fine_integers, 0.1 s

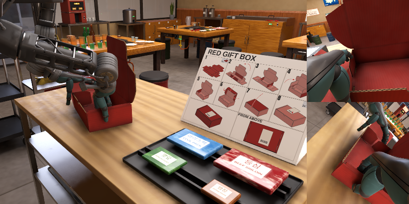R 201 -370 863, 13 -6 -99, -22 97 -9, 15, tips 16 37 123, 23 67 124, 6 67 124, -10 43 53. L 128 -162 871, 32 -30 -90, -86 -50 -14, 96, tips -20 11 114, 21 -130 107, 4 -130 108, -13 -130 105. Base. Camera 156 -1242 1262, 23 90 -37, 97 -25 -1
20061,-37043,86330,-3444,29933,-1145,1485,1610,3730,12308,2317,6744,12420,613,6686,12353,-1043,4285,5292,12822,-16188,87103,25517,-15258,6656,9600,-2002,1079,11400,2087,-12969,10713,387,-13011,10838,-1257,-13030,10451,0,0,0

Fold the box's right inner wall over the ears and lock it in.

19751,-37037,85911,-3476,30251,238,106,1610,4280,12158,2299,6590,12396,613,6598,12348,-1045,4308,5557,12768,-16078,86895,25464,-15209,6506,9600,-2001,1090,11396,2000,-12617,10910,393,-13029,10829,-1278,-12963,10507,0,-3,-1
